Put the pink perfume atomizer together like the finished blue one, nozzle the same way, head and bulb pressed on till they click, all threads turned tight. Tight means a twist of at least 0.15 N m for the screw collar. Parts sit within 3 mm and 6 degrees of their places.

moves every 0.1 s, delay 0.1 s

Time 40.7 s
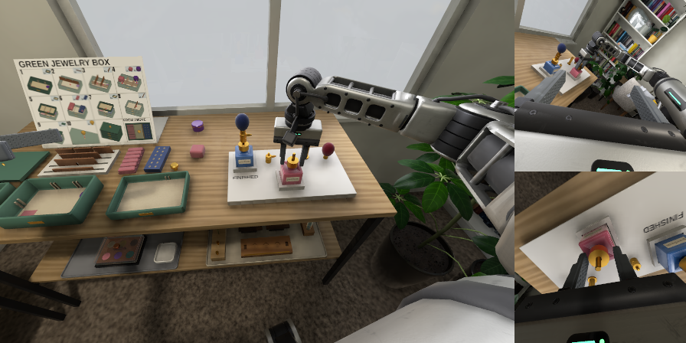C546 R526601349500600500401500514042e586548310 L427543299592507539539458418110e393580220

R500500500500500500483
hold
hold
hold
R500500500500502500500
R500500500500518500500
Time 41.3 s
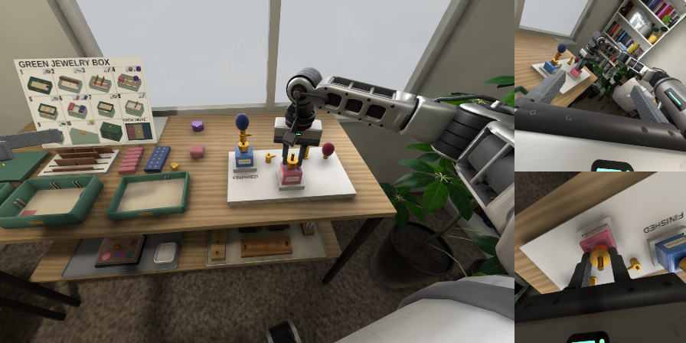C546 R526601349500600500401500514030e586548310 L427543299592507539539458418110e393580220

R500500500500538499500
R500500500500550499500
R500500500500553499500
R500501500500553500500
R500501500500553500500
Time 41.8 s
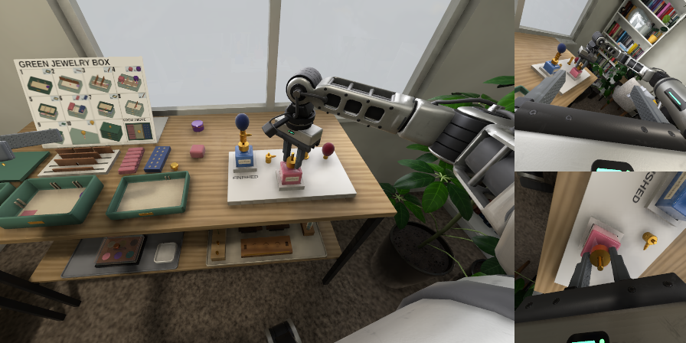C546 R526601349500600500430500571030e586549309 L427543299592507539539458418110e393580220

R500501500500553499500
R500500500500553499500
R500501500501553499500
R500501500501553499500
R500501500500553500500
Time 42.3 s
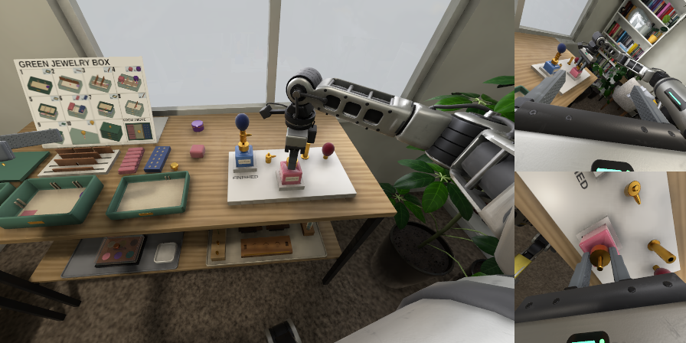C546 R526601349501600500529500596030e586552309 L427543299592507539539458418110e393580220

R500500500500553500500
R500500500500553500500
R500500500500553499500
R500500500500553499500
R500500501500553499500
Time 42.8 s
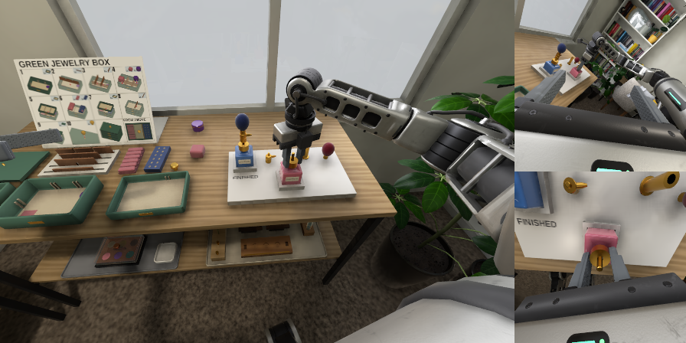C546 R526601349500600499596500529030e585554308 L427543299592507539539458418110e393580220

R500500500501553499500
R500500500501553499500
R500500500501553500500
R501500500500553500500
R501500501500553499500
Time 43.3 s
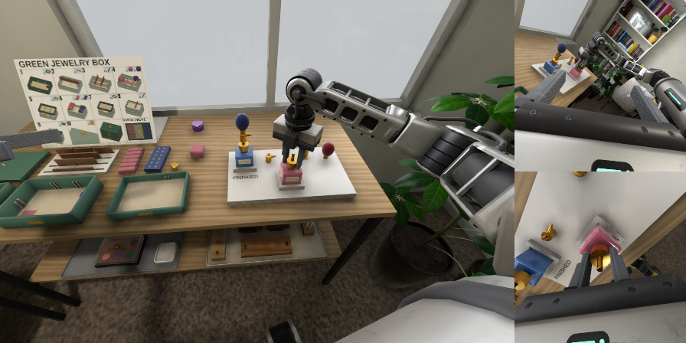C546 R526601349500600500578500438030e584557308 L427543299592507539539458418110e393580220

R501500501500554499500
R500500500500555500500
R499500500500553500500
R499500500500537499500
R500500500500516499504
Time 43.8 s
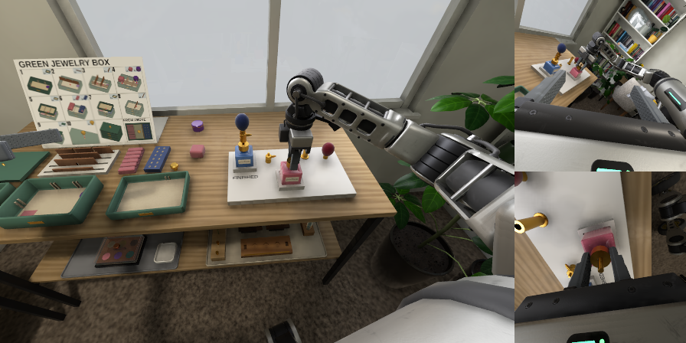C546 R526601349500600499496499400032e583560307 L427543299592507539539458418110e393580220

R500500500500504500500
hold
hold
hold
R500500500500500500513
hold
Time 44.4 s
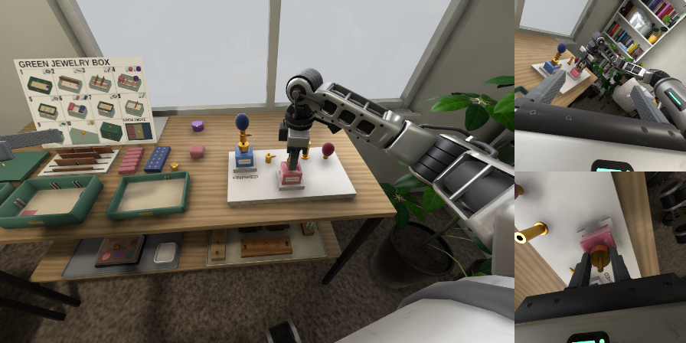C546 R526601349500600499489500401033e583561307 L427543299592507539539458418110e393580220

hold
hold
R500498500
R500493500
R499485502500498500500
R497476505500494500500e496486508
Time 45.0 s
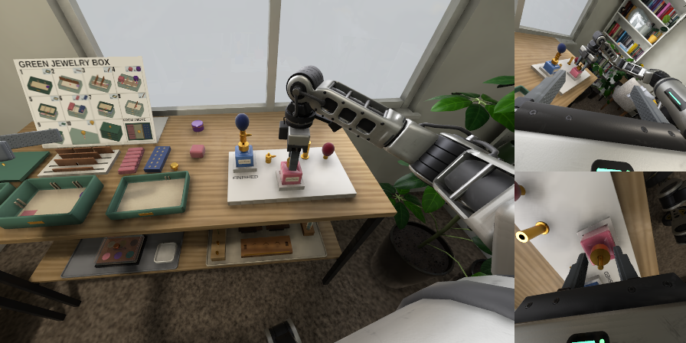C546 R526600349500600499489499401044e583561307 L427543299592507539539458418110e393580220

R494472507500486500500e497476511
R492477510500474500500e495470513
R491484513500463500500e492476511
R490490514499456500500
R490494515499453501500
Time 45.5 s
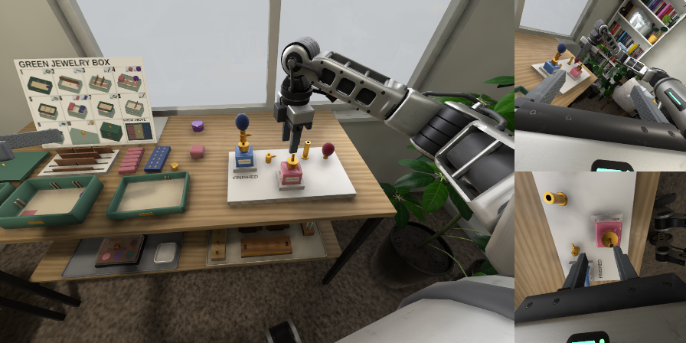C546 R523588353501600500526500403044e580549312 L427543299592507539539458418110e393580220

R490497515500452501500
R489500515501452501500
R489502515501452500500
R489504515500452500500
R490506514500452500500
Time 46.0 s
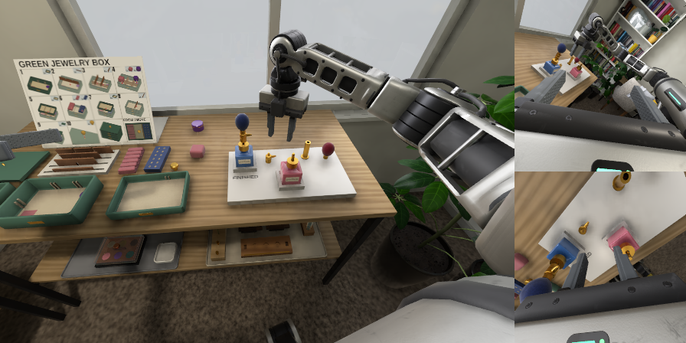C546 R517587362501600500594499466044e572545316 L427543299592507539539458418110e393580220

R490508513500452501500
R492510512500452501500
R492512511500452501500
R493514510501452500500
R495516508501454500500
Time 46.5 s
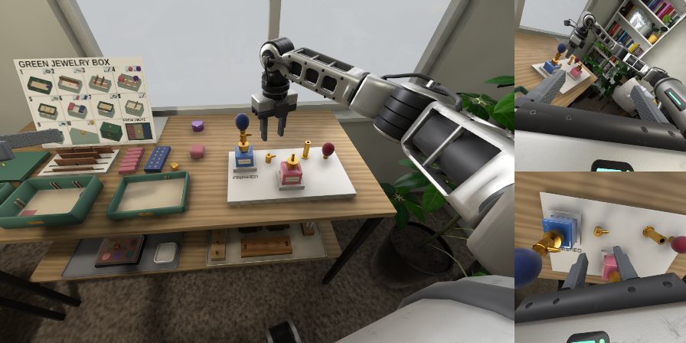C546 R512592368500600499586500551044e564544318 L427543299592507539539458418110e393580220

R496519505500459500500
R498520503500468501500
R498517502500480501500
R500511501500490500500
R500506500
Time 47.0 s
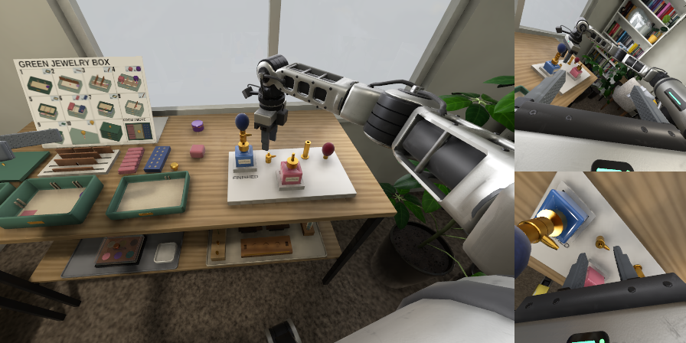C546 R510601371500600500544500590044e560546318 L427543299592507539539458418110e393580220

hold
hold
hold
R500504500501500500480
R500510500
R501517499500501501500
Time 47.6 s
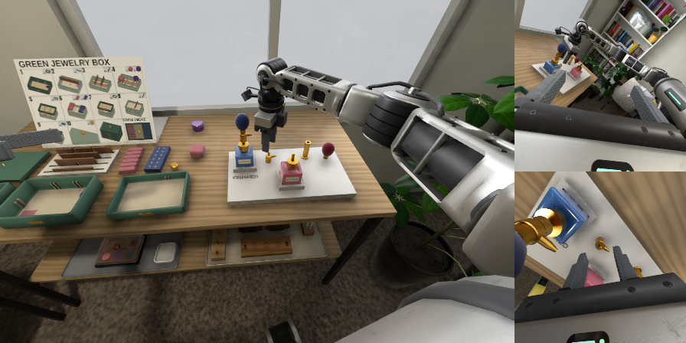C546 R510603371500600500543500590029e560547318 L427543299592507539539458418110e393580220

R500521499500501501500
R500518500
R500511500
R500505500
hold
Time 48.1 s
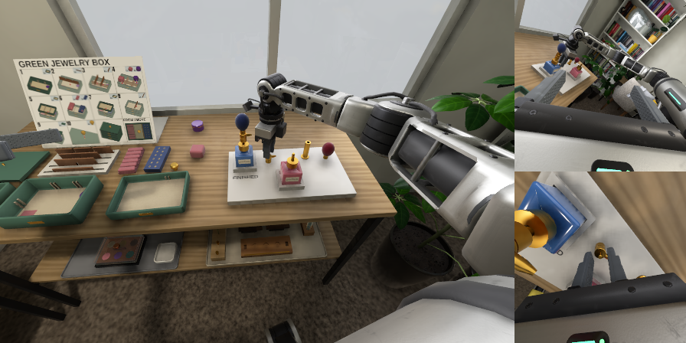C546 R511611371499600501543500590024e559551317 L427543299592507539539458418110e393580220

hold
hold
R500500500500500500476
hold
hold
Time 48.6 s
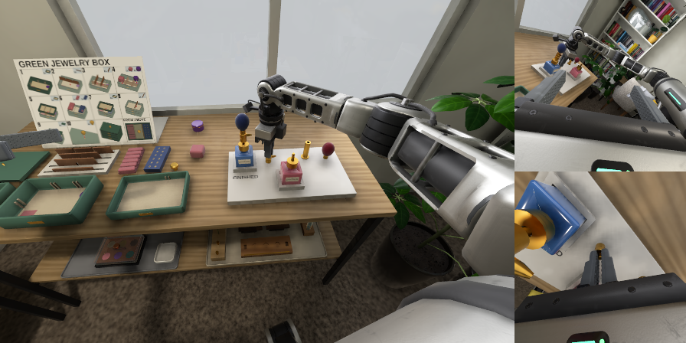C546 R511612370499600501543500590006e559551317 L427543299592507539539458418110e393580220

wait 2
R500499500
R500496500
R500492500
R501483499500501500500
R502472498500502500500
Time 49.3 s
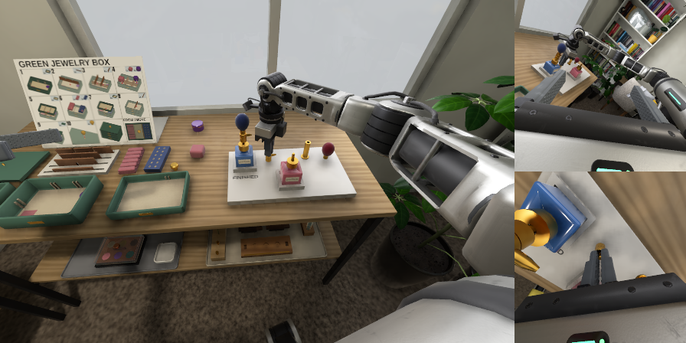C546 R511610370500600501543500590005e560550317 L427543299592507539539458418110e393580220

R504463495500503500500
R506459489500504500500
R511459484500505500500
R515463479499505500500
R518468475499505500500
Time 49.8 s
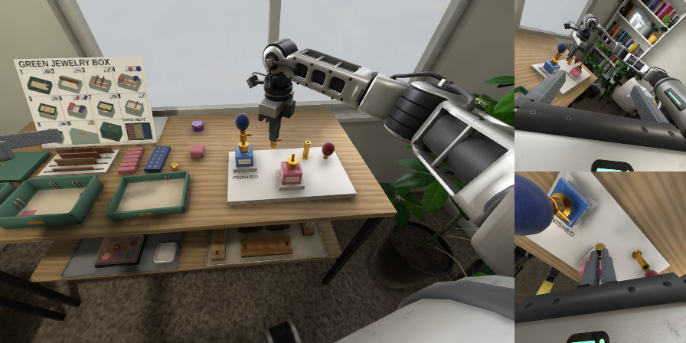C546 R514592366499600502549499587005e568543317 L427543299592507539539458418110e393580220

R521473471499505500500
R522482470499505500500
R519494472499504500500
R514503480499503500500
R508507489
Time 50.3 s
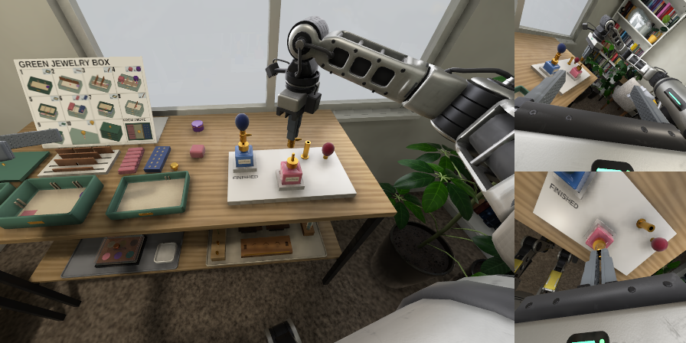C546 R525580351499600501557499582005e584540312 L427543299592507539539458418110e393580221

R503506496
hold
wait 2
R499501500
R499501500500501499500
R500503499
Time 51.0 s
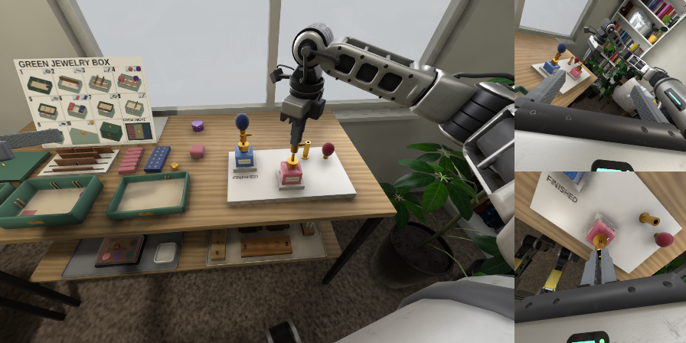C546 R526582349499600501557500582005e587541311 L427543299592507539539458418110e393580220

R500504499
R500506500
R500506500
R500505500
R500503500
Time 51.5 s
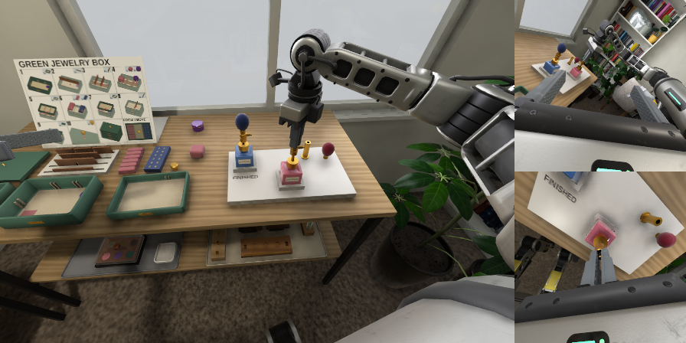C546 R526584349500600501558500581005e586542311 L427543299592507539539458418110e393580220

R500502500
hold
hold
R500504500
R500507500500500501500
R500511500
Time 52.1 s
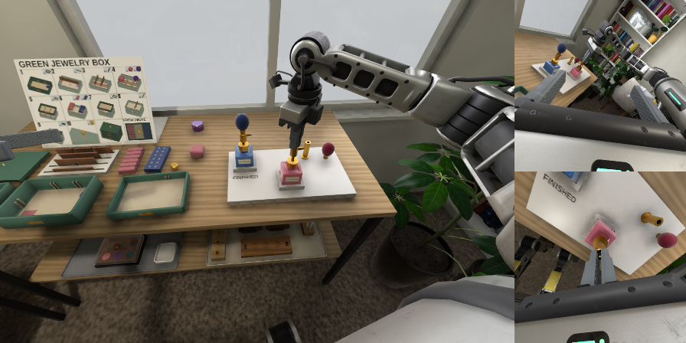C546 R526585349500600501558499581005e586542311 L427543299592507539539458418110e393580221

R500513500
R500515500499499500500
R500513500
R500508500
R500503500
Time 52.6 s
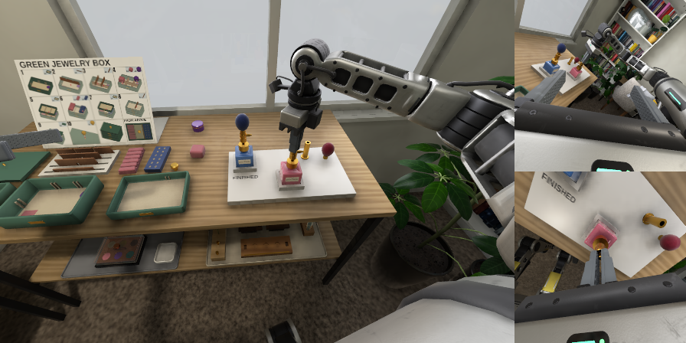C546 R526588349499600501558500582005e587544311 L427543300592507539539458418110e393580221

hold
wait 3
R500500500
hold
hold
hold
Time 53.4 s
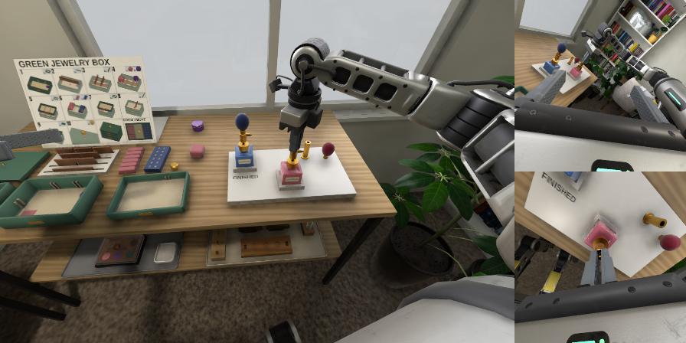C546 R526588349499600500558500582005e587543310 L427543299592507539539458418110e393580220

R500500500500500500540
R500500500500500500540
R500500500500500500539
hold
hold
